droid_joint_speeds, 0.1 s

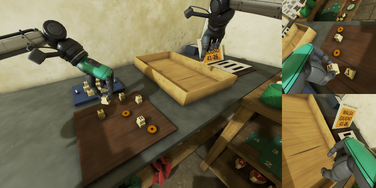R joints 135 21 -110 41 87 -73 43, 792 -257 162, -1 -2 -100, 92 -40 0, 20, tips 16 22 124, 15 71 126, 7 43 74, -10 41 66, -22 39 60. L joints 127 52 -94 89 129 -76 -56, 572 154 89, 0 0 -100, 2 100 0, 7, tips 15 -31 124, 18 -60 126, 7 -45 62, -10 -42 57, -22 -41 51. Torso joints 78. Base. Head 3 14. Camera 261 5 327, 81 5 -59, 5 -100 -2

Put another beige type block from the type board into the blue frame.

[0.00, -0.01, 0.00, -0.01, 0.00, 0.00, 0.00, 0.79, 0.000, 0.000, 0.000, 0.000, 0.000, 0.000, 0.000, 0.000, 0.000, 0.000, 0.000, 0.000, 0.000, 0.000, 0.000, 0.27, -0.03, -0.33, -0.12, -0.48, 0.54, 1.21, 1.00, 0.000, 0.000, 0.000, 0.000, 0.000, 0.000, 0.000, 0.000, 0.000, 0.000, 0.000, 0.000, 0.000, 0.000, 0.000, -0.001, 0.000, 0.000, 0.00, 0.00, 0.00]
